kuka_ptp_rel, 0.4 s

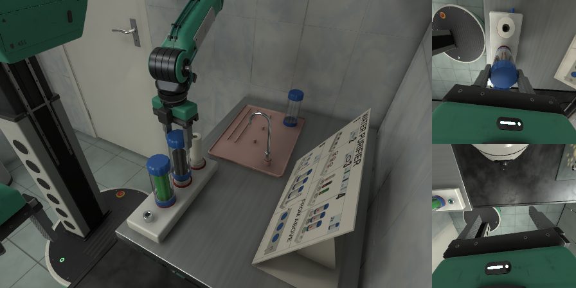R joints 32 74 -42 115 -106 88 -145, 466 -434 1065, 0 0 -100, 0 -100 0, 110. L joints 83 15 -110 99 80 -70 165, 494 -14 1000, -1 0 -100, 98 -22 -1, 58. Torso joints 833. Base. Camera 798 -483 1429, -30 72 -63, 93 38 -1

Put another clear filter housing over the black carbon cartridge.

L: PTP_REL {A1 -0.58, A2 -0.10, A3 -0.26, A4 -0.47, A5 -0.50, A6 0.35, A7 -0.13}
L: GRIP(48.1)
